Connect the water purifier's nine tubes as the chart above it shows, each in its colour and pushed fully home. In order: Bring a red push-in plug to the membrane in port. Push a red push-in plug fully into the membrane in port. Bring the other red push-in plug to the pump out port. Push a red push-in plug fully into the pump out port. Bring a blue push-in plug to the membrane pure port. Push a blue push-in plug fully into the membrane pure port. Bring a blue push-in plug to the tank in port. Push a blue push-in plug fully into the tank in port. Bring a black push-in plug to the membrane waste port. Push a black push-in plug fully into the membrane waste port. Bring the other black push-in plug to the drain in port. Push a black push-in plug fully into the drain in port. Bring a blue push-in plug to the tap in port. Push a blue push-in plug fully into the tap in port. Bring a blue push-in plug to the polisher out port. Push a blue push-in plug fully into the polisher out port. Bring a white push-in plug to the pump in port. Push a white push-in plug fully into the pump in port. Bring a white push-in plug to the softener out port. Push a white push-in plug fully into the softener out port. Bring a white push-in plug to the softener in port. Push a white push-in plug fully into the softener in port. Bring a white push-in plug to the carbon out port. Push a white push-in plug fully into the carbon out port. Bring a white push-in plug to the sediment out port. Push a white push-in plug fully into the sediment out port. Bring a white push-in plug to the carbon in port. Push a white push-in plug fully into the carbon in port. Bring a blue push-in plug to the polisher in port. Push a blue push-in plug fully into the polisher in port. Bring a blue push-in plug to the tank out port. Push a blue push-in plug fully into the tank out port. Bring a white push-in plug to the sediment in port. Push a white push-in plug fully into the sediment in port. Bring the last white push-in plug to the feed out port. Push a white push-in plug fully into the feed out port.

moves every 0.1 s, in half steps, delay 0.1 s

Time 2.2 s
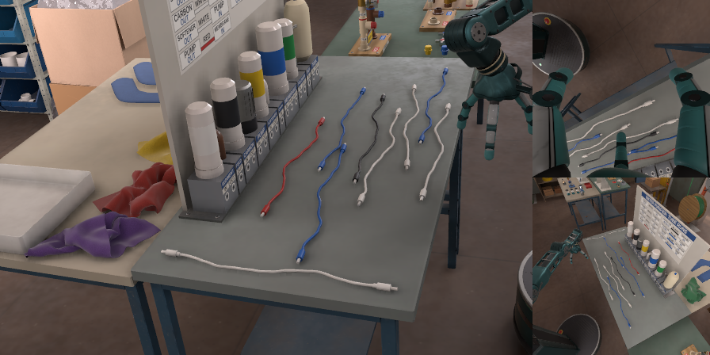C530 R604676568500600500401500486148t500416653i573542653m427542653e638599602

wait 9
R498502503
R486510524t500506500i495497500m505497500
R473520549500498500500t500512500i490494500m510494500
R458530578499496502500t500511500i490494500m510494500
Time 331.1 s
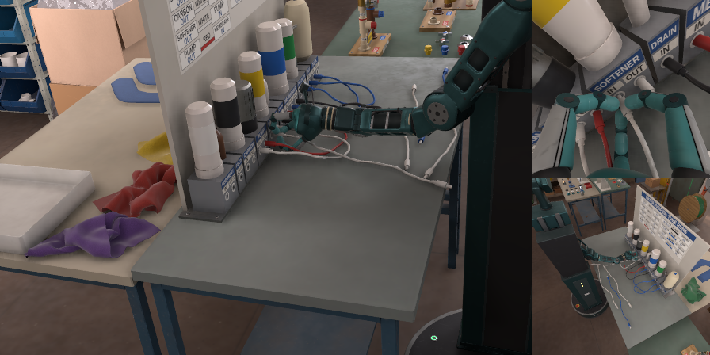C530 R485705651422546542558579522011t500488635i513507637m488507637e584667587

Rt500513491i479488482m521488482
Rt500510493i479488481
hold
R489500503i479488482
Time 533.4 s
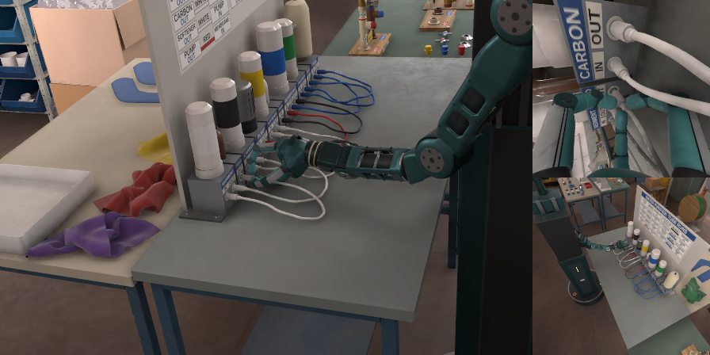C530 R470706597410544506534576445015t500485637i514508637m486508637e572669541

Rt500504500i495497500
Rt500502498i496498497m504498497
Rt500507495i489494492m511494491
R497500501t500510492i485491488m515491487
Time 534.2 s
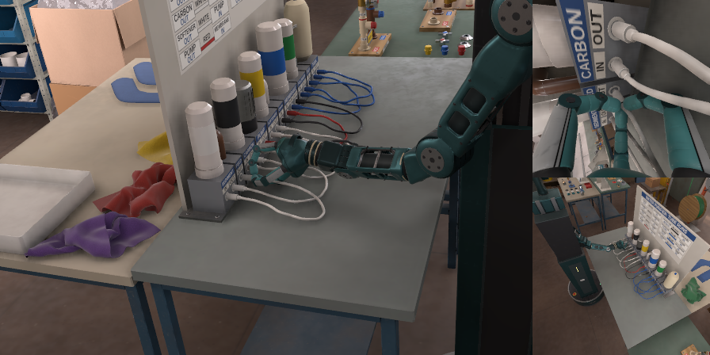C530 R471705597410544506534576445006t500490635i511506637m490506637e572669541

hold
R495502501
R491502504
R485500505
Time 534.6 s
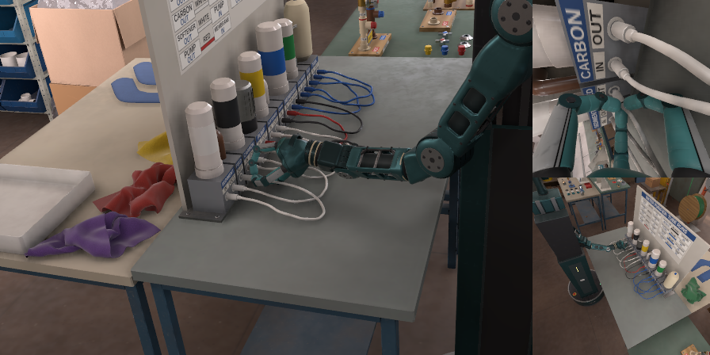C530 R470705597410544506534576445006t500490635i511506637m490506637e572668541

R481500505
R477502507
R474500508
R473500507
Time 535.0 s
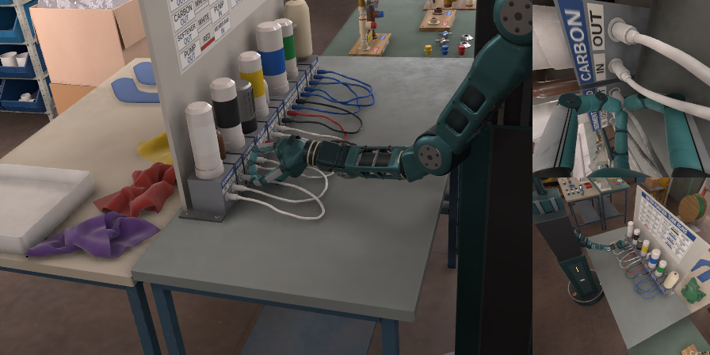C530 R470705597410544506534576445007t500491635i512507637m489506636e570667543

hold
R481502505
hold
hold
R496496495t500499500i495497498m505497498
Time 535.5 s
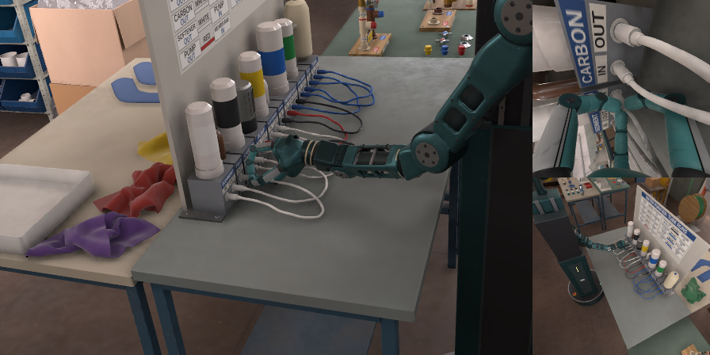C530 R468705598410544506534576445007t500491635i512507636m489506636e569667544

R513490487500498500500t500494501i500500499m499500500
R524482479t500488501i506504499m492505500
R536472475t500487501i508505499m489506500
R540458472t500491501i507504499m491505501
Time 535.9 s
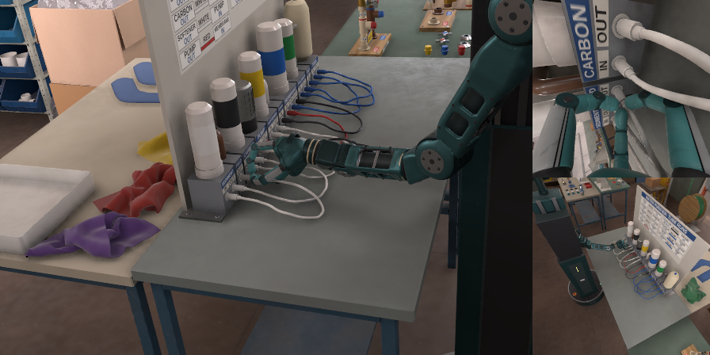C530 R470704596411544505534576445013t500485635i514508638m489507635e574670540

R539448474502500504500i505503499
R538434476i502501500
R540426472502500501500
R550424467i499499500
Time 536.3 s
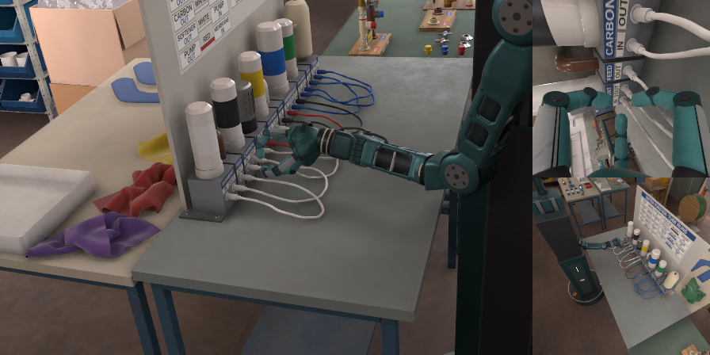C530 R479693590410543506533577446031t500476636i522513636m480511636e583674531

R557432462
R553446466497500501500
R540464475496502500500
R519482488497502498500
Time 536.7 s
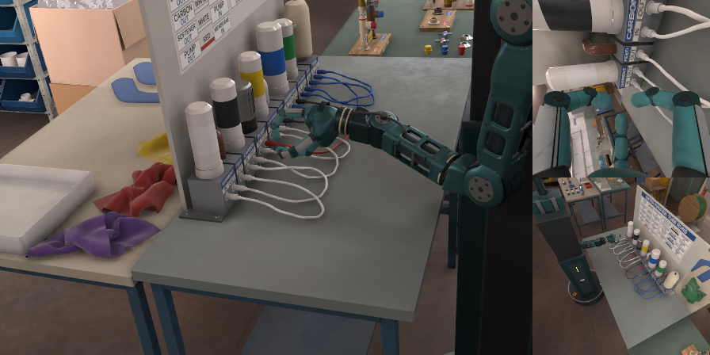C530 R488680584410543506533577446031t500476636i521512636m480512636e592677523

hold
hold
R500502500
hold
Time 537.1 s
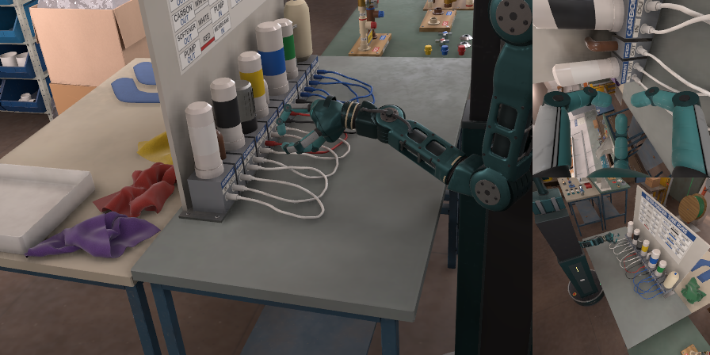C530 R492676582411544507533576444031t500476636i521512636m480512636e594677521

hold
hold
hold
hold
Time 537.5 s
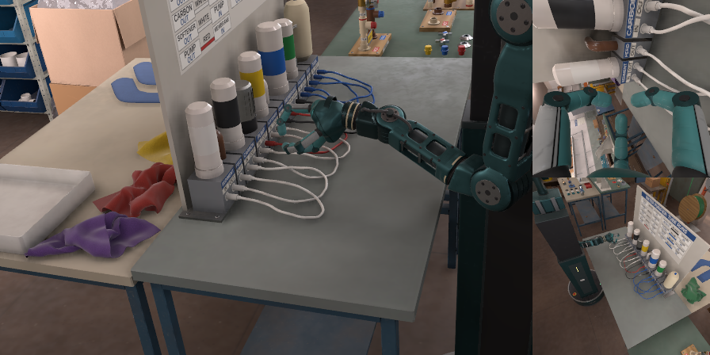C530 R492677582410544507533576444031t500476636i521512636m480512636e594677521

hold
hold
hold
hold
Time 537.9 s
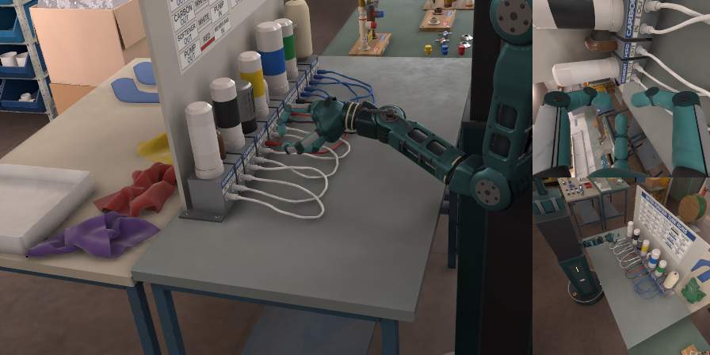C530 R492677582410544507533576444031t500476636i521512636m480512636e594677521

hold
hold
hold
hold
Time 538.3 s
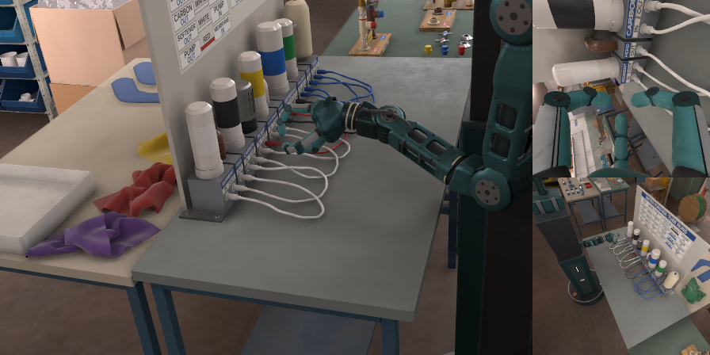C530 R492677582410544507533576444031t500476636i521512636m480512636e594677521

done
